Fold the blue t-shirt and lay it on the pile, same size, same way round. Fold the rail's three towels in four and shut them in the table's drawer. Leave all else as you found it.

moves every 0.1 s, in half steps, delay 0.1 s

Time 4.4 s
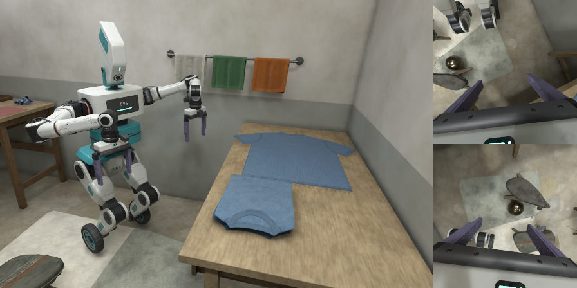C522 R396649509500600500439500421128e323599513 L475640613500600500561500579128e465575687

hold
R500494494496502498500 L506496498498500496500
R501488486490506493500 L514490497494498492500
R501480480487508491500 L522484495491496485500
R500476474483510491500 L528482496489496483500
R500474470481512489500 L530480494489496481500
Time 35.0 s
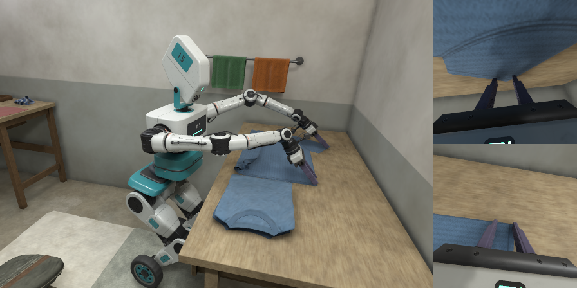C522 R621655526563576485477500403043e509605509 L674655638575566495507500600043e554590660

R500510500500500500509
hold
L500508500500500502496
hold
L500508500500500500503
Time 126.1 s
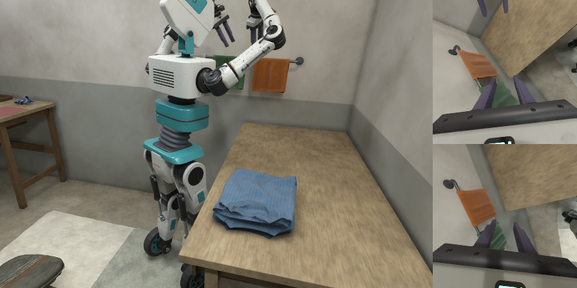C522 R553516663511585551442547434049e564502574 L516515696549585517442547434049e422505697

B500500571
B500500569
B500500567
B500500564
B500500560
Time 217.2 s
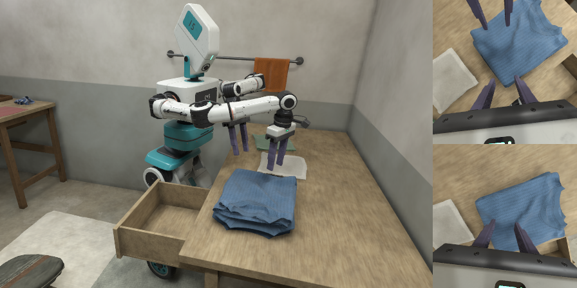C522 R566620494496600504432500427054e495570492 L535620523521596480431500427054e553557604

L500500500 B500500578
B500500576
R500500500500500500500 B500500573
B500500568
B500500563
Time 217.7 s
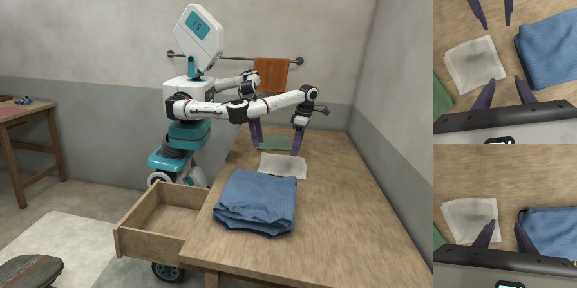C522 R594620530495600502456500410054e527570507 L556620549526596487456500410054e550557632

B500500557
B500500550
R500500498 L500500498 B500500543
B500500535
R500500498 B500500527
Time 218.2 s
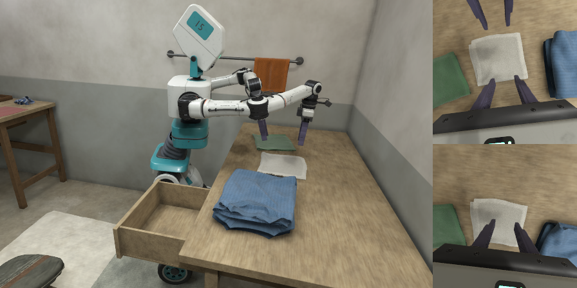C522 R607620560495600501476500403054e547570524 L566620570528596493476500403054e543557650

B500500518
R500500498 L498500498 B500500509
R498500496
hold
R500500500
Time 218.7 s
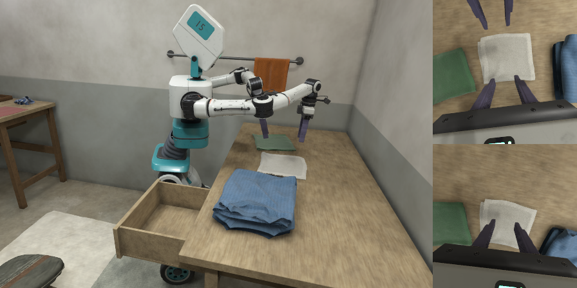C522 R610620569495600501482500402054e552570529 L568620576529596495482500402054e540557655

hold
hold
hold
R500518498 L502518498
R500538496 L504538494
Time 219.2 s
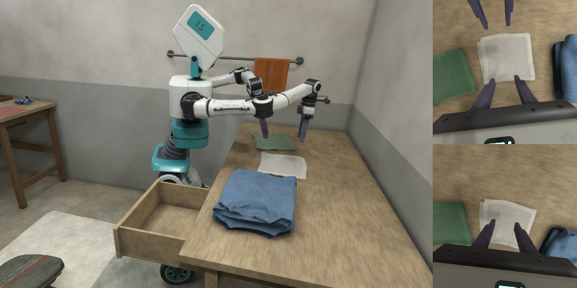C522 R610620569495600501482500402054e551570529 L568620576529596495482500402054e540557655

R500554492 L504554492
R501560490 L507560490
R500566492 L507566490
R500568492 L507568490
R500566492 L505566490
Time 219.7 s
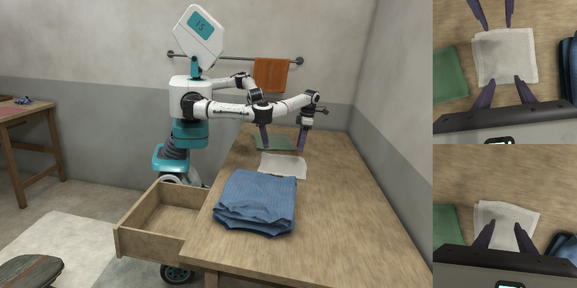C522 R610637567495600501482500402054e551579525 L570636574529596495482500402054e542566651

R500562492 L504560492
R500552494 L504550496
R500542498 L502542496
R500530498 L500532498
R500524498 L500524500
